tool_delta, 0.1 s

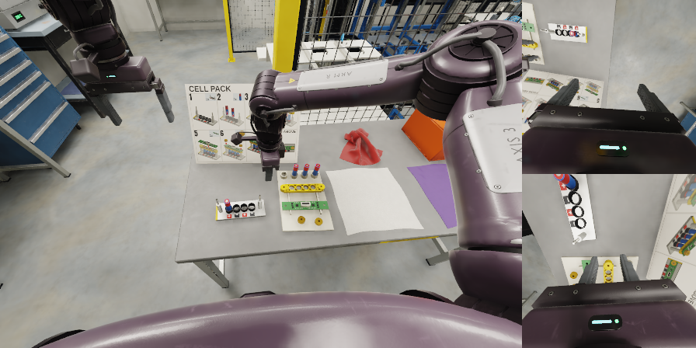R 21 498 386, 0 100 0, -11 0 99, 40. L -271 279 374, 0 100 0, -100 0 -10, 110. Base. Head -6 53. Camera 623, 0 80 60, 100 0 0

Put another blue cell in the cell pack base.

R457520499500500500500 L500500500500500500500 B500500500
